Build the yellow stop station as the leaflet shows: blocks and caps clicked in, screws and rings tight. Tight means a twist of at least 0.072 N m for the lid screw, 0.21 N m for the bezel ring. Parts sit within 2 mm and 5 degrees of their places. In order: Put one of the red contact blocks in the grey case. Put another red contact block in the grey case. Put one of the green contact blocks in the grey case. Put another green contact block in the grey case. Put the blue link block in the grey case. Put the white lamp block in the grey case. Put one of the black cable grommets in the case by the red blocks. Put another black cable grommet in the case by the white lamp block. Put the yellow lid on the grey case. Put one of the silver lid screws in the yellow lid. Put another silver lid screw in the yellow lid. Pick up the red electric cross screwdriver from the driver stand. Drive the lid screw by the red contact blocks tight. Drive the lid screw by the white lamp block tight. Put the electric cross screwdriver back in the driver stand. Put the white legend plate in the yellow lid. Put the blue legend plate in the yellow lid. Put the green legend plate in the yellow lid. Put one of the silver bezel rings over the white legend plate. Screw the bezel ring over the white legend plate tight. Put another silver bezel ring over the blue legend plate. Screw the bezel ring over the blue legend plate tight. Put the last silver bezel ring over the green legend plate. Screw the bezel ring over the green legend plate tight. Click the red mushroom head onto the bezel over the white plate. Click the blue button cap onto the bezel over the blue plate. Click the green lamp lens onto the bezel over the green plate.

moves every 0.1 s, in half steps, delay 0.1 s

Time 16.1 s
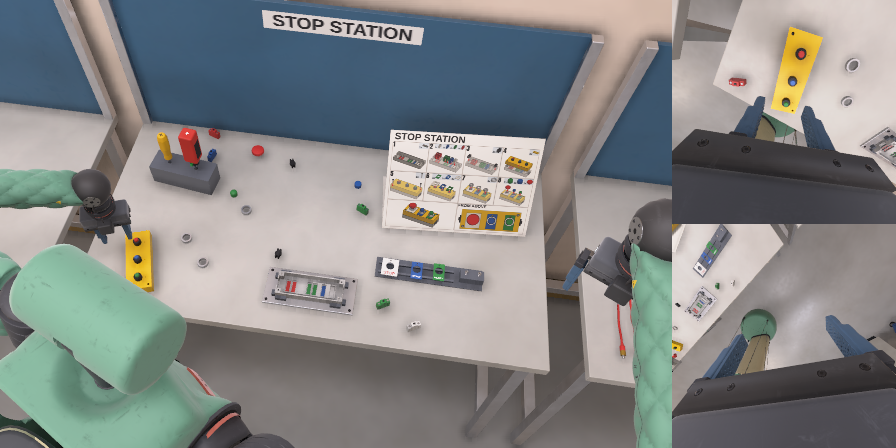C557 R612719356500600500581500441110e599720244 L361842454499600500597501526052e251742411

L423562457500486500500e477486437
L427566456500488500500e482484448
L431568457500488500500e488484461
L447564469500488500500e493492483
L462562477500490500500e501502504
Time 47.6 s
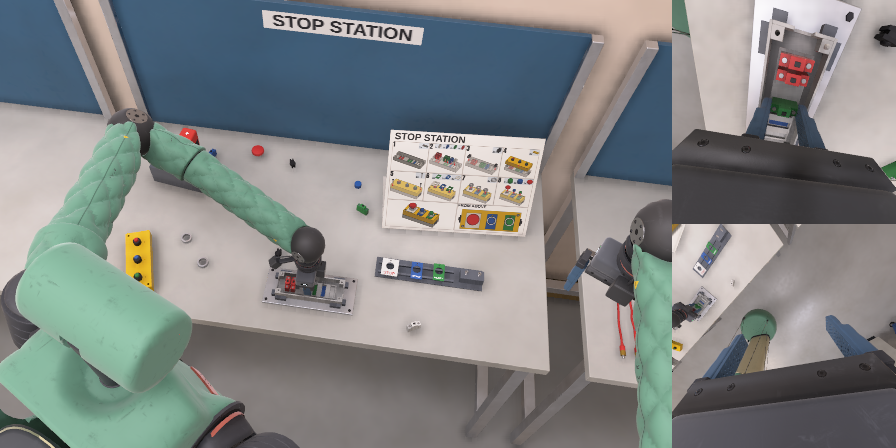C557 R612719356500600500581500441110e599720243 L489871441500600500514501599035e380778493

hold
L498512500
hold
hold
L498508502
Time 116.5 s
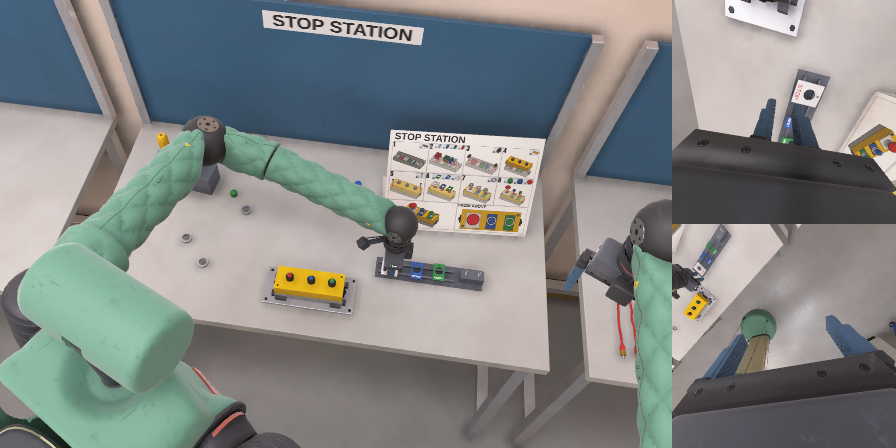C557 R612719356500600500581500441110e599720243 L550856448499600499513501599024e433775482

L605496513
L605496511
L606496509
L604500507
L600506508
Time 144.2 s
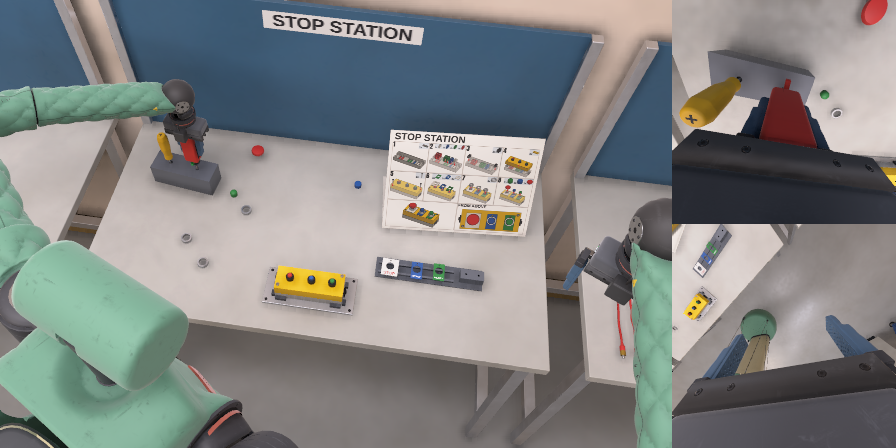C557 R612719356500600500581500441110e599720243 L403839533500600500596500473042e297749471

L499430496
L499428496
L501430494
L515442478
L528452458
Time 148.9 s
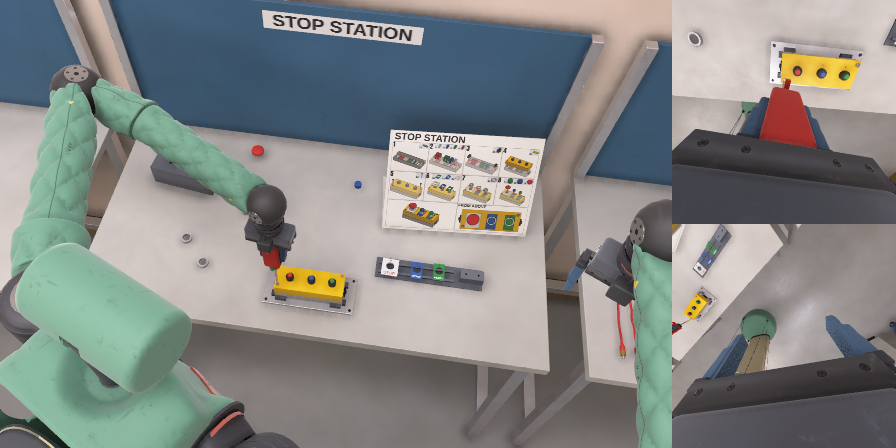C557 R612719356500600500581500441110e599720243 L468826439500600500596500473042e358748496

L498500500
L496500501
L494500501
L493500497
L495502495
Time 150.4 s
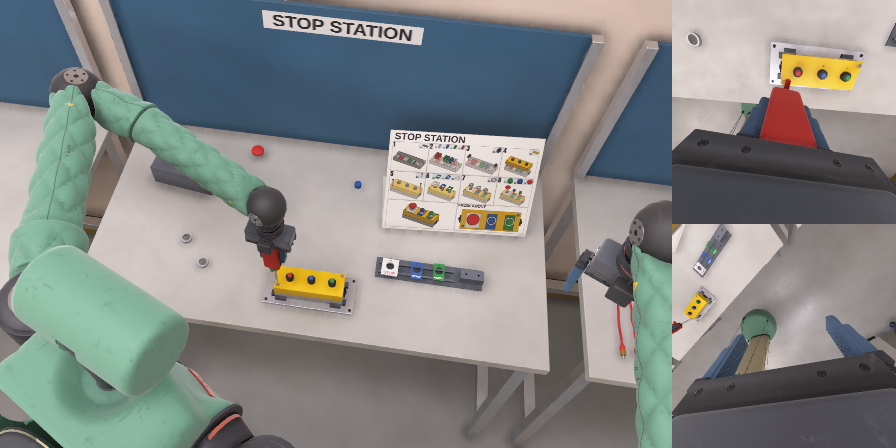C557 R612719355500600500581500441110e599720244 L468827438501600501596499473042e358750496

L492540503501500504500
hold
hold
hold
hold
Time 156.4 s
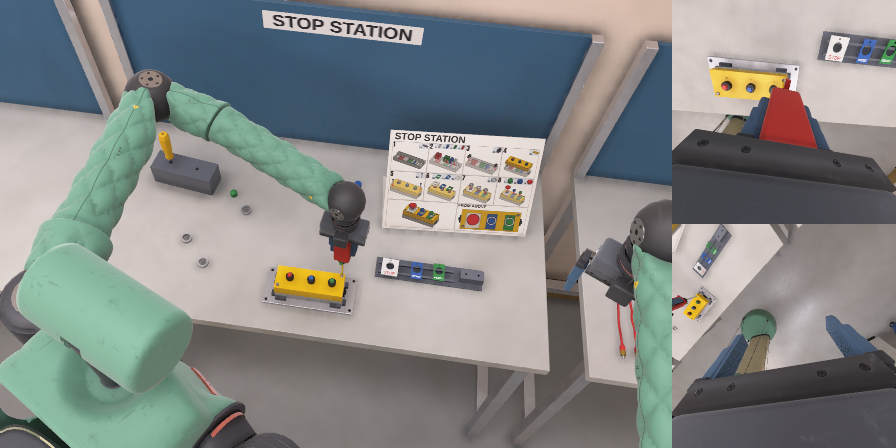C557 R612719356500600500581500441110e599720243 L511828444500600502596501473042e398750496

L496530501
L496538501
L496540501
hold
hold
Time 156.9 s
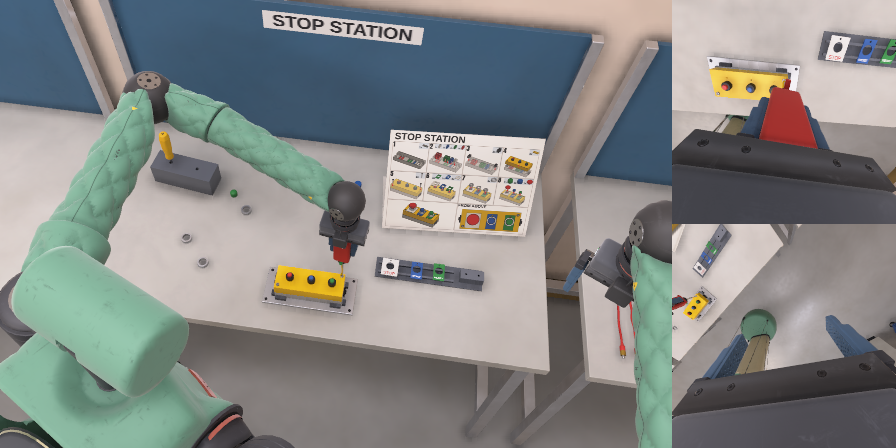C557 R612719355500600500581500441110e599720244 L511828444500600502596501473042e398750496

hold
R496496501 L498496502500500500500
hold
R493494497 L498498498
hold
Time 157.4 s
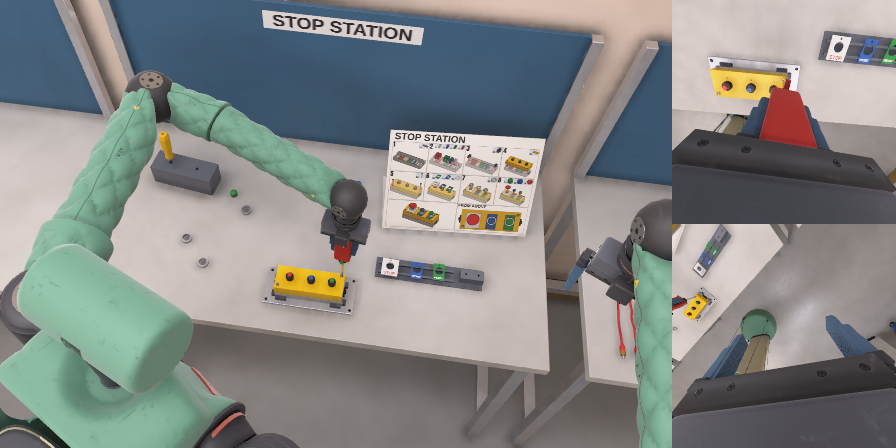C557 R613719356500600500581500441110e599720244 L512828445498600501596502473042e398750496

hold
hold
hold
hold
L498504500
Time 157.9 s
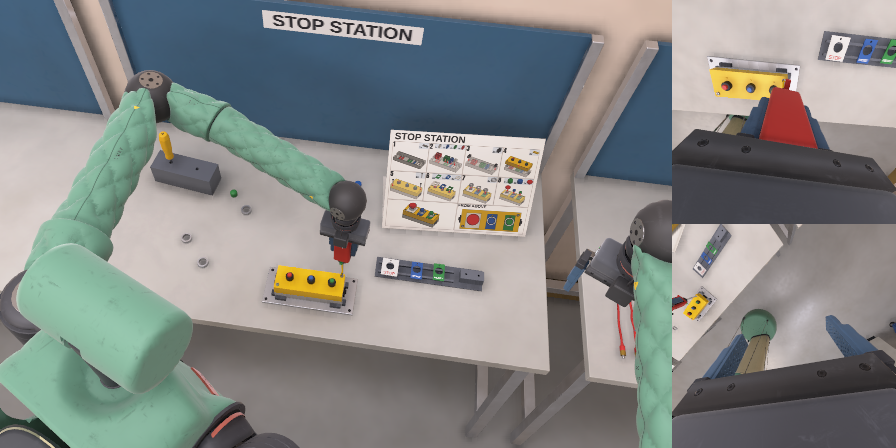C557 R612719356500600500581500441110e599720243 L511828444499600502596501473042e398750496

L496510501
L496512499
L496516501
L498516500
L498518500
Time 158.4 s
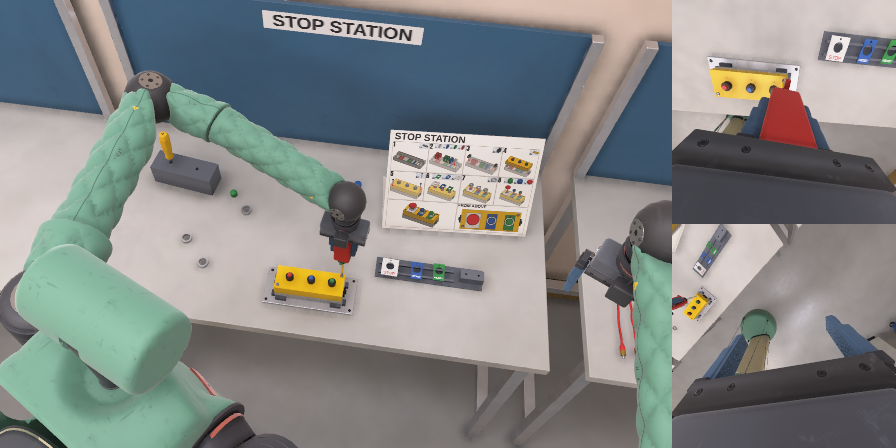C557 R612719355500600500581500441110e599720244 L511828444499600502596501473042e398750496

L498526500
L498534500
hold
L496534501
hold
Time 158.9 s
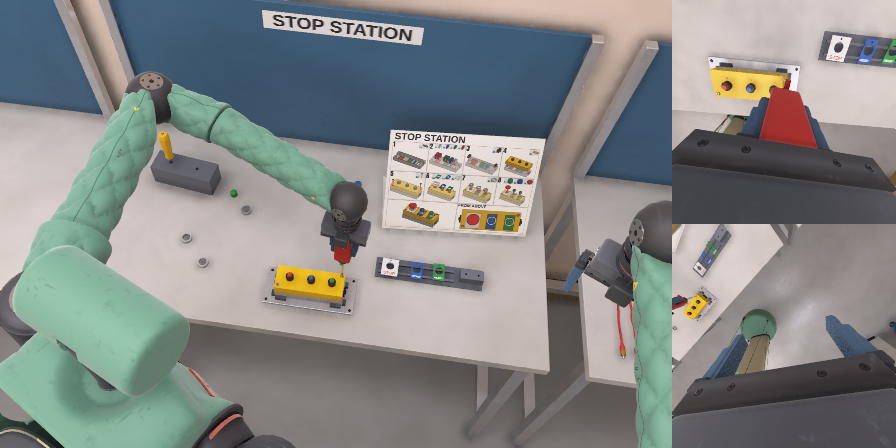C557 R612719355500600500581500441110e599720244 L512828444498600502596502473042e399750495

hold
hold
hold
hold
hold
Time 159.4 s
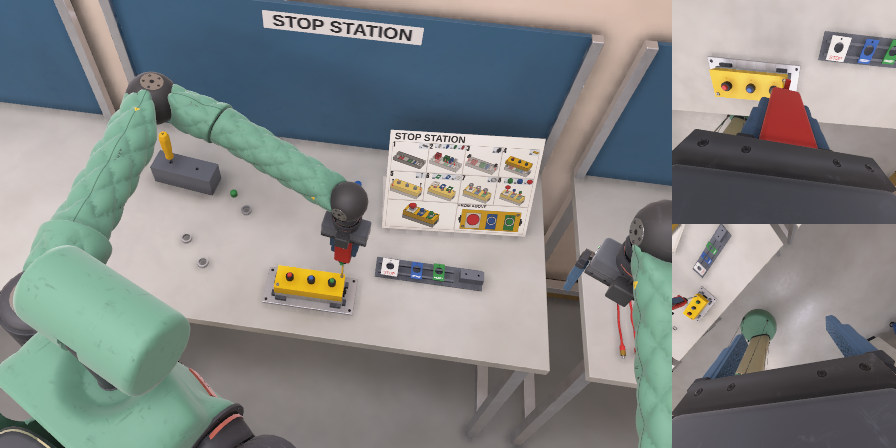C557 R612719356500600500581500441110e599720244 L512829444498600502596502473042e399751495

hold
hold
hold
hold
hold
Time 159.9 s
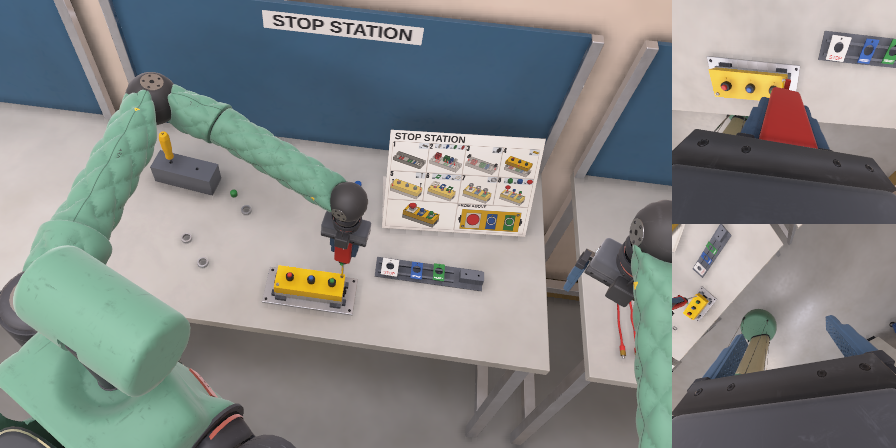C557 R612719356500600500581500441110e599720244 L512829444498600503596502473042e400751495

hold
hold
hold
hold
hold
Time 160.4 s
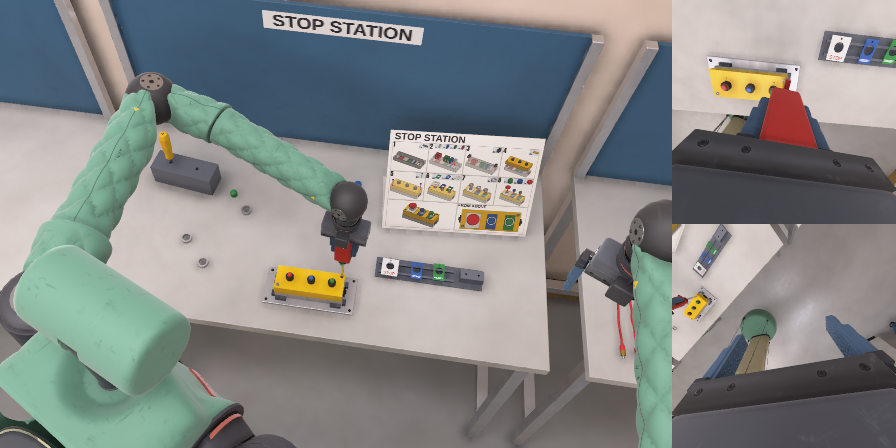C557 R612719356500600500581500441110e599720244 L512829444499600502596502473042e399751495

hold
hold
hold
hold
L498498500500500500500
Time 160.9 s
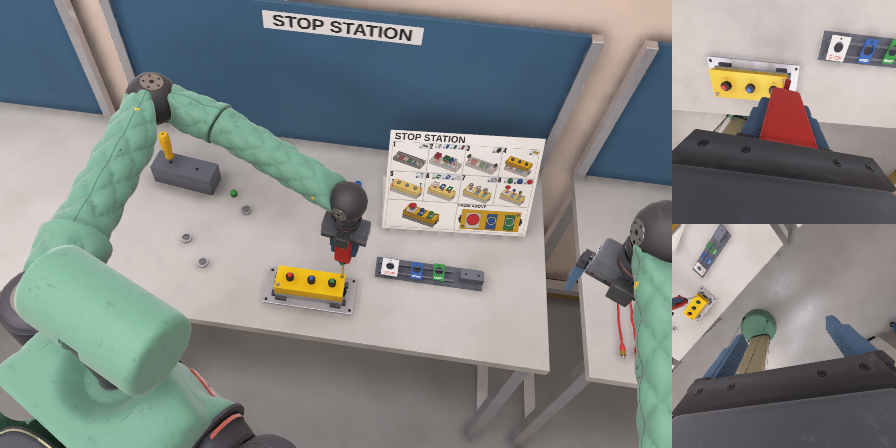C557 R612719356500600500581500441110e599720244 L512829444499600501596502473042e399751495

hold
hold
hold
hold
hold
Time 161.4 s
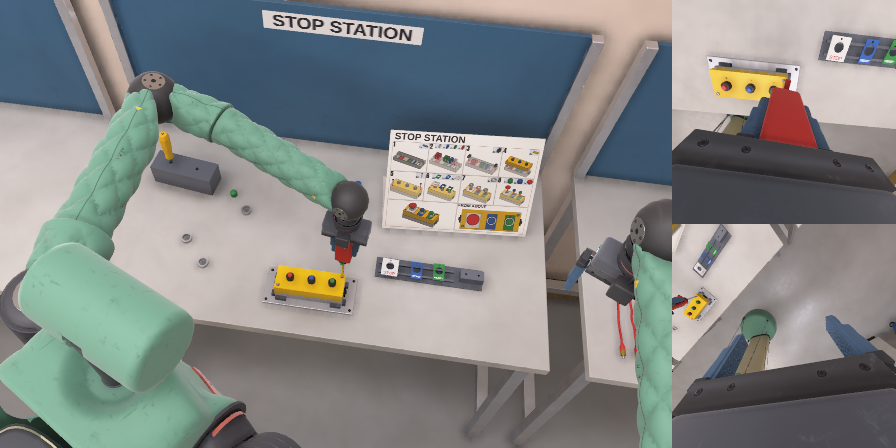C557 R612719356500600500581500441110e599720243 L512829444498600501596502473042e399751495

L496498499
hold
hold
L498478498500500498500
L494458501499500496500
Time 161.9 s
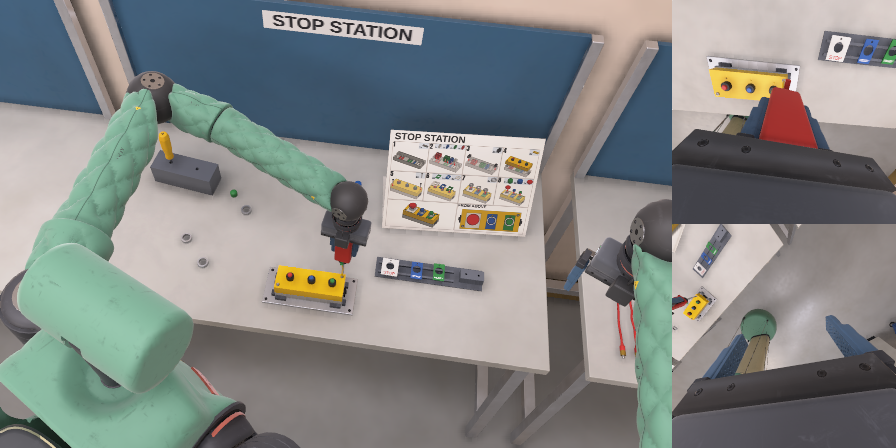C557 R613719356500600500581500441110e599720243 L512828444499600501596502473042e399750496

L478450513
L456454531
L434468550
L420482562e416494506
L415488567e408496505
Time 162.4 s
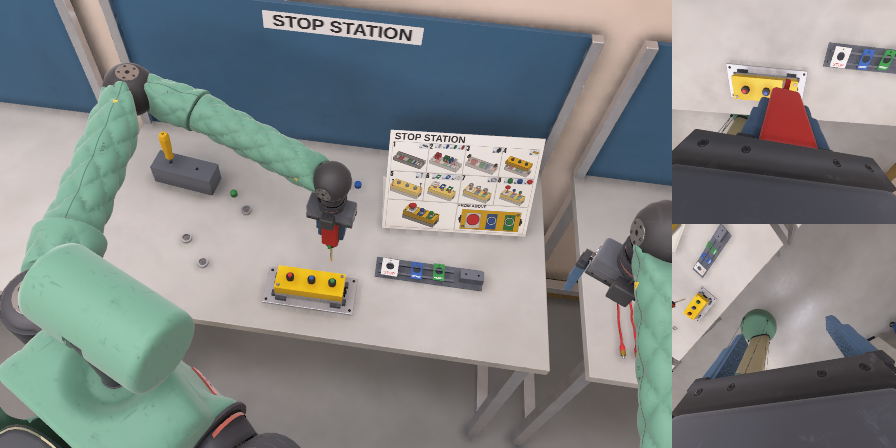C557 R612719356500600500581500441110e599720243 L499818454500600501596500473042e380745497

L414490565e409496499
L417492567e409498497
Re504502512 L415494569e410500493
L415490569e411496488
L415496567e413504484
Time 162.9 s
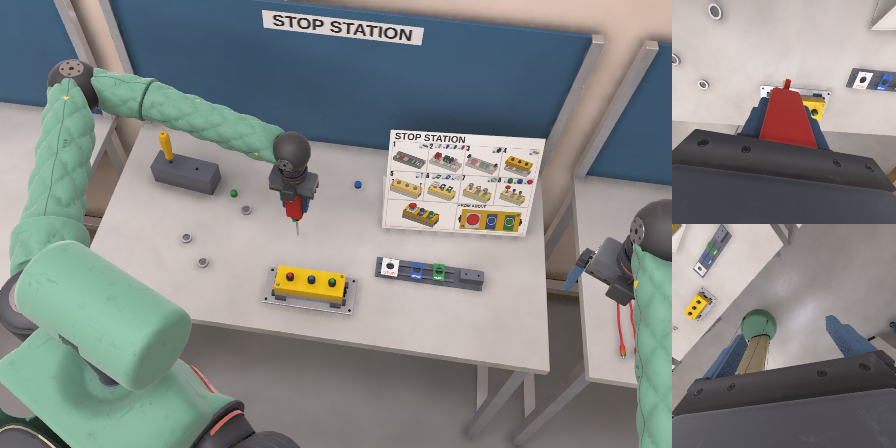C557 R612719356500600500581500441110e599720243 L476817472500600501596500473042e352744495

L417494571e417502484
L417498571e426508480
L419492572e430500480
Re504502514 L416500573e428506476
L417492571e434500475
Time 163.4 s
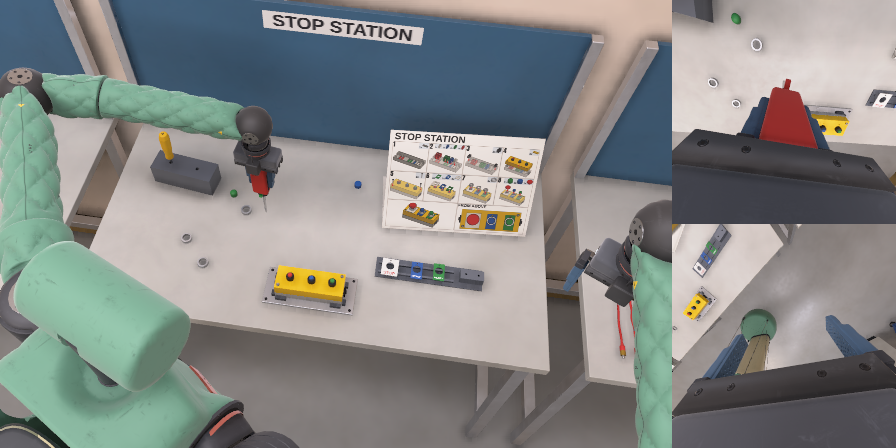C557 R612719356500600500581500441110e599720243 L454817492500600501596500473042e328744488

L417496567e438506475
L415492569e437502473
L414494565e448500473
L415492569
L415490571
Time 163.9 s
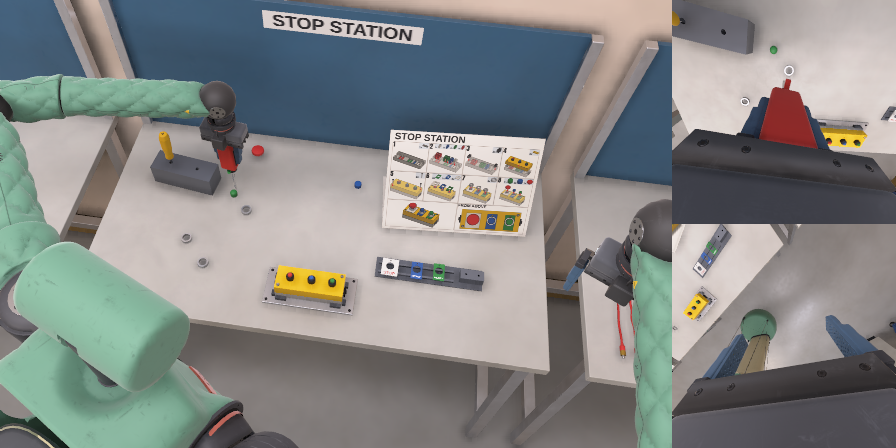C557 R612719356500600500581500441110e599721243 L431816511500600501596500473042e308745479

L415492571
L413496569
L417498567
L422504562e477502483
L436516550e486500490
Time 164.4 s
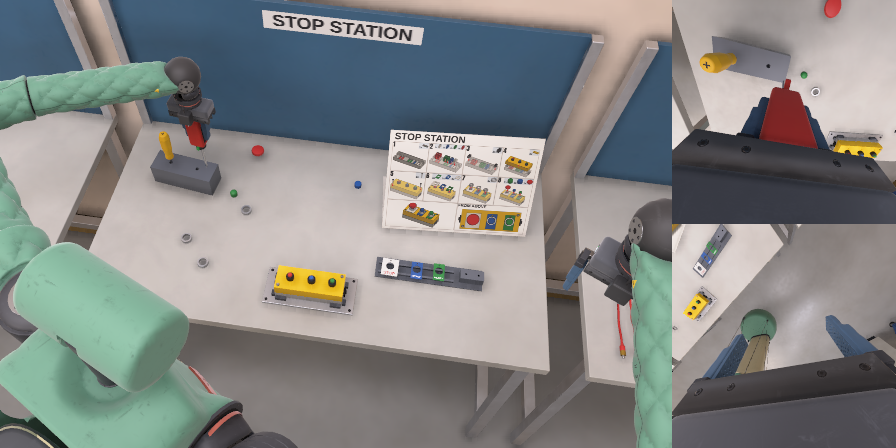C557 R612719356500600500581500441110e599720243 L408816529500600501596500473042e296746470

L454524533e498504498
L476524516e507506505
L494518503e514504510
L502508498
L499502496
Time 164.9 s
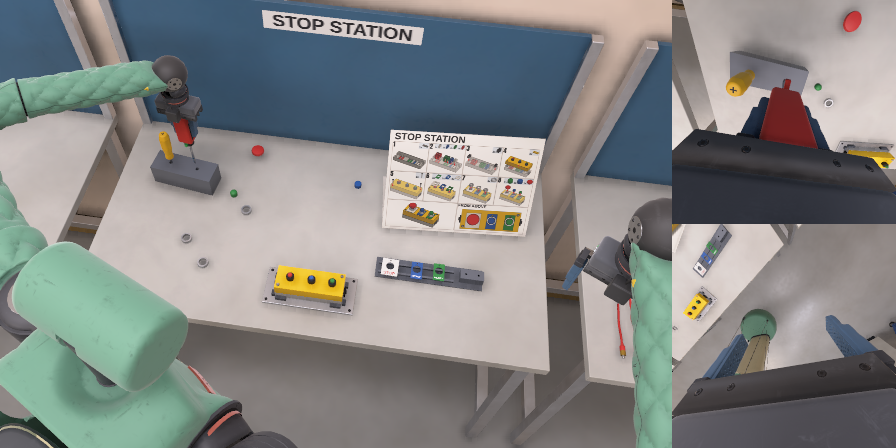C557 R612719356500600500581500441110e599720243 L402823534500600501596500473042e294747469

hold
hold
L500494498
hold
hold
hold
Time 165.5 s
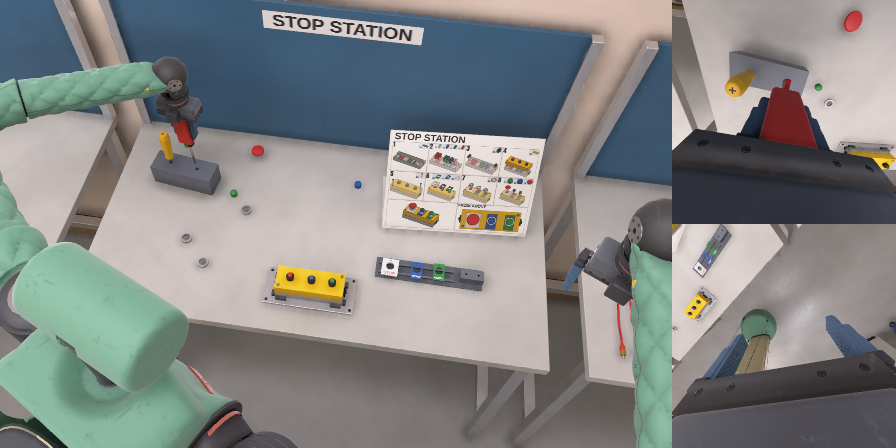C557 R612719356500600500581500441110e599720243 L402823534500600501596500473042e294747469

L501494496
L503494495
hold
hold
hold
L499504494
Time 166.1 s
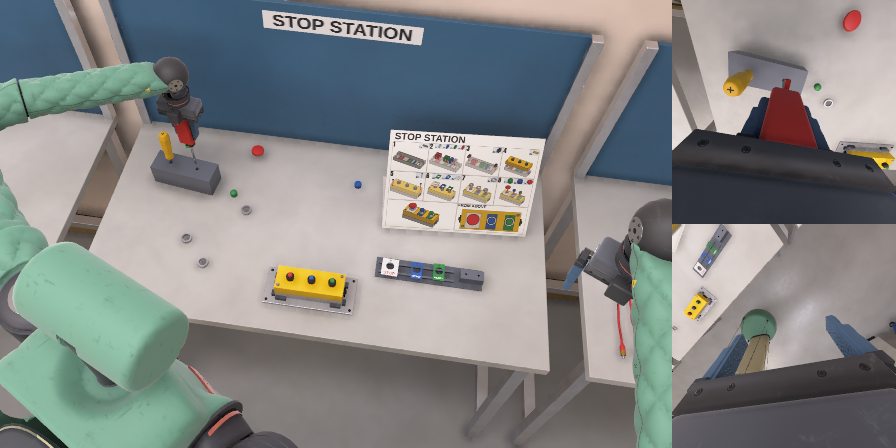C557 R612719356500600500581500441110e599720243 L402823534500600501596500473042e294747469

L499512490
L499514490
L499510496
L500510498
L500514498
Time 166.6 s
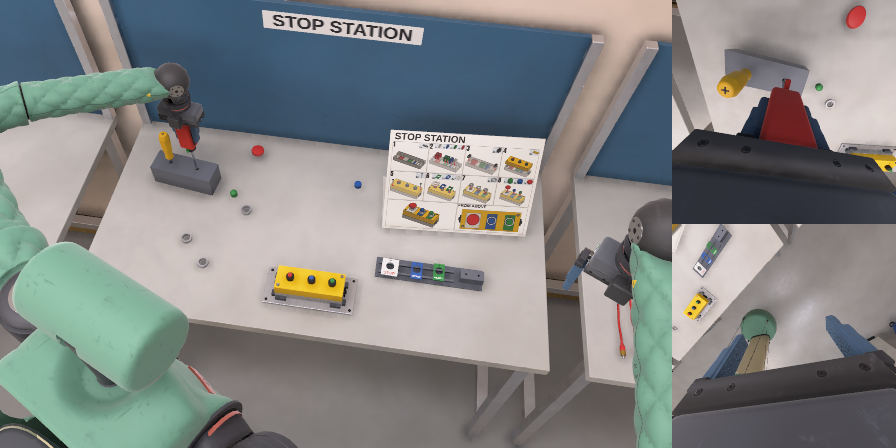C557 R612719356500600500581500441110e599720243 L402828533500600501596500473042e294748469

L499516496
L499518496
hold
L500500498
L500494498
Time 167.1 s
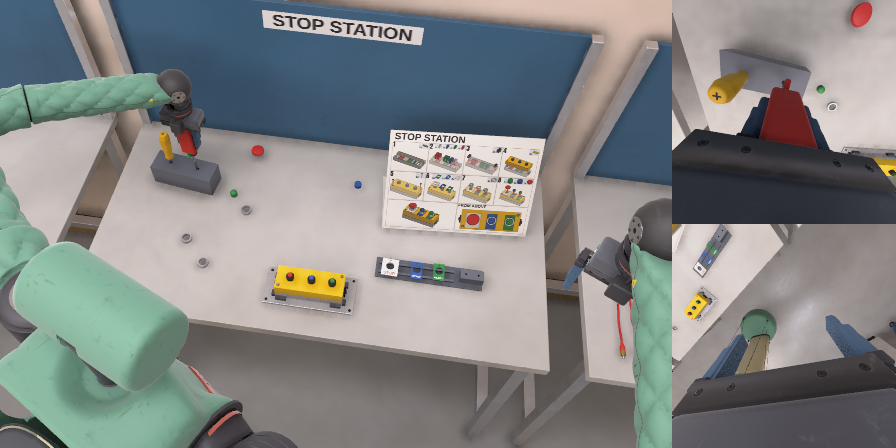C557 R612719356500600500581500441110e599720243 L403832533500600501596500473042e295749470

hold
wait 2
L500482498
L499470496
L499462496
L501458494
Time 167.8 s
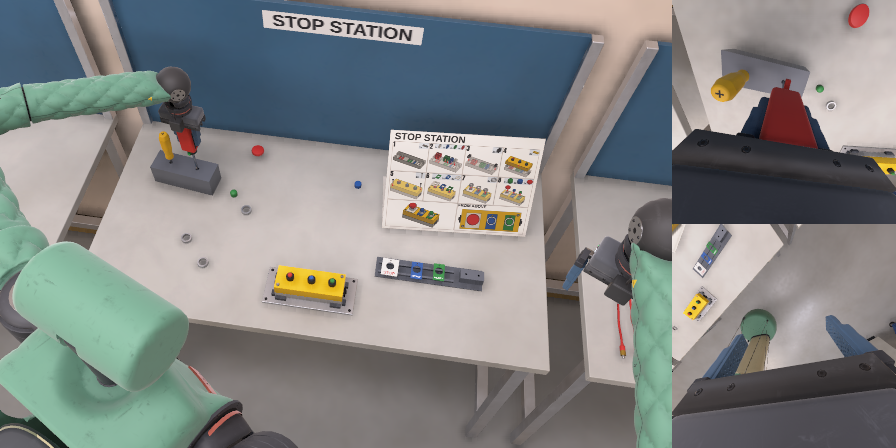C557 R612719356500600500581500441110e599720243 L403828532500600501596500473042e294748469

L511456478498500502500
L526458458
L545466435500500500500e521490517
L559476419e525492519
L560488413e529498522
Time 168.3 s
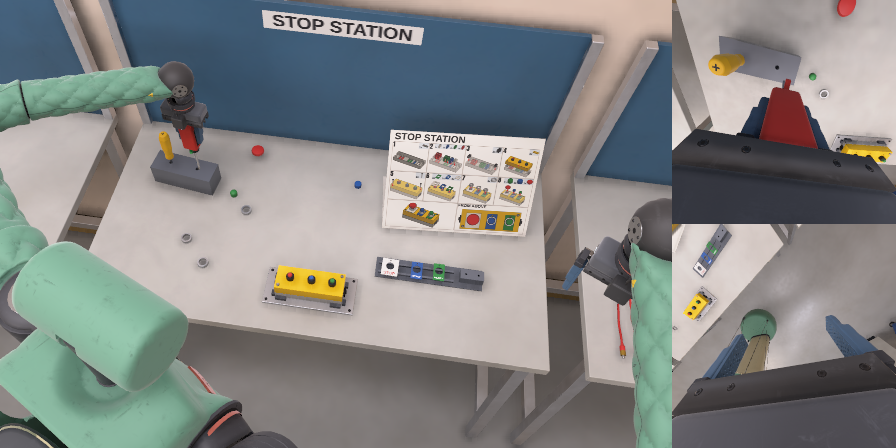C557 R612719356500600500581500441110e599720243 L410819522499600501596501473042e296746471

L556494411e534502523
L556496411e540500527
L558498411e546500528
L556496413e551498529
L556494411e553500533
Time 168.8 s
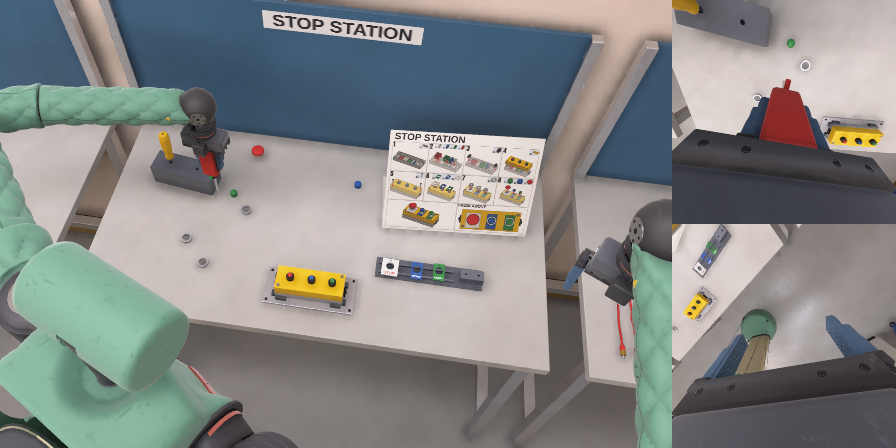C557 R612719356500600500581500441110e599720243 L427819498499600501596501473042e304746476

L558492409e559496534
L558494409
L558494409
L558492409
L556492413e584500536
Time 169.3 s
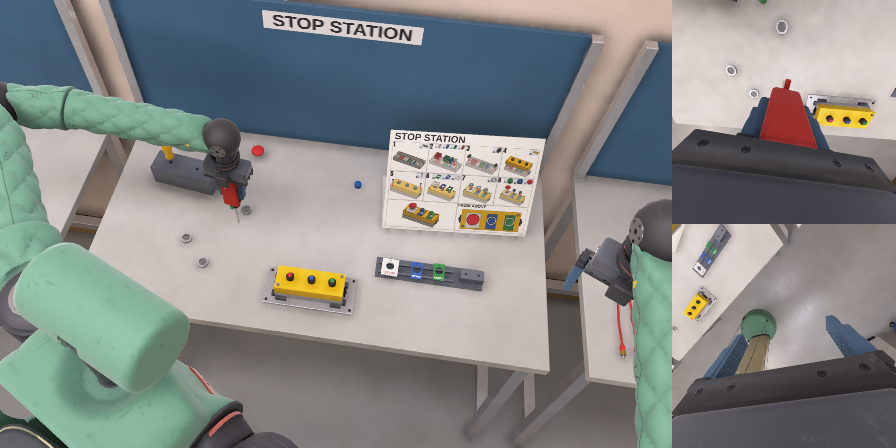C557 R612719356500600500581500441110e599720243 L443818474499600501596501473042e320746485

L558492413e594494535
L560492413e600498534
L558496413e600506532
L558500411e607506527
L556508415e611510524
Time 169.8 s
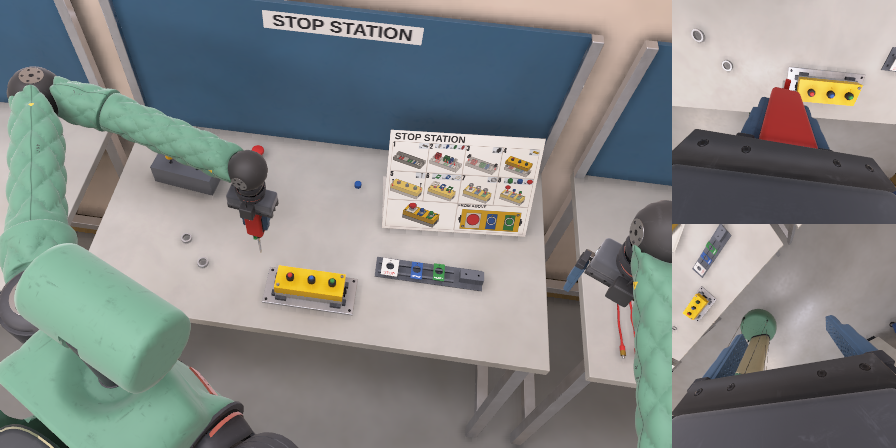C557 R613719356500600500581500441110e599720243 L460817451499600501596501473042e346745494

L542522429e591516517
L527526452
L509526477
L497518492
L492510499
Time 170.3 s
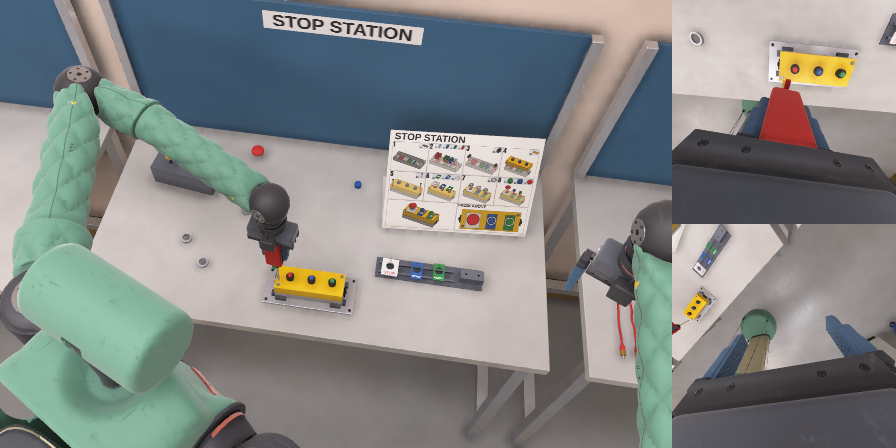C557 R613719356500600500581500441110e599720243 L470824437499600501596501473042e359749496

L494504501
L498502500
L500500500
hold
hold
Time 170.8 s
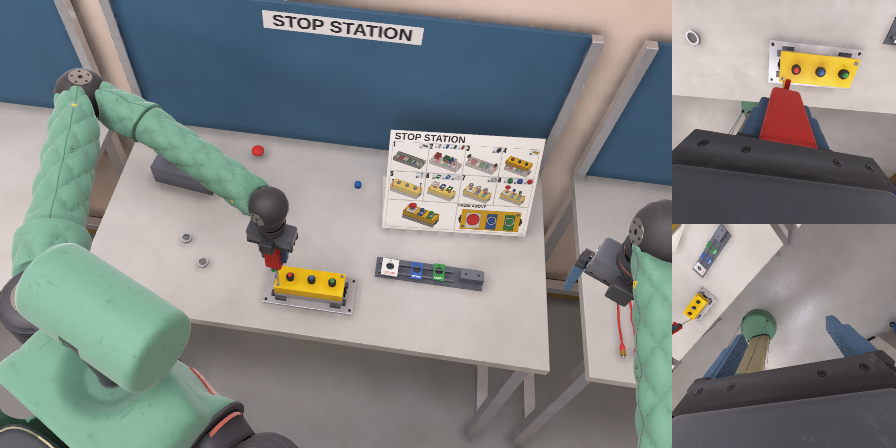C557 R612719356500600500581500441110e599721243 L469826437499600501596501473042e360750496

hold
hold
hold
L496496501
L494496501
